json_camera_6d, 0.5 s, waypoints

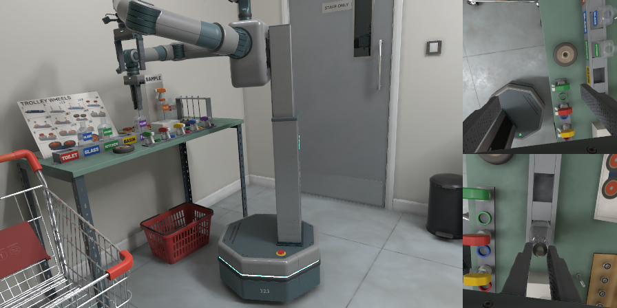R -490 -246 1824, 8 96 26, -74 -12 66, 24. L -428 -372 1500, 8 96 26, -79 -10 60, 128. Base. Camera 1222, -8 -96 -26
{"right": {"position": [-0.490, -0.246, 1.824], "rotation": [-0.668, 0.244, -0.703, -0.741, -0.122, 0.661], "gripper": 0.024}, "left": {"position": [-0.428, -0.372, 1.500], "rotation": [-0.603, 0.254, -0.756, -0.794, -0.101, 0.600], "gripper": 0.128}, "base": [0.000, 0.000, 0.000]}

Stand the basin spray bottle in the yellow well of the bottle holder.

{"right": {"position": [-0.497, -0.274, 1.827], "rotation": [-0.651, 0.249, -0.717, -0.755, -0.116, 0.645], "gripper": 0.024}, "left": {"position": [-0.428, -0.372, 1.500], "rotation": [-0.602, 0.253, -0.757, -0.795, -0.101, 0.598], "gripper": 0.128}, "base": [0.000, 0.000, 0.000]}
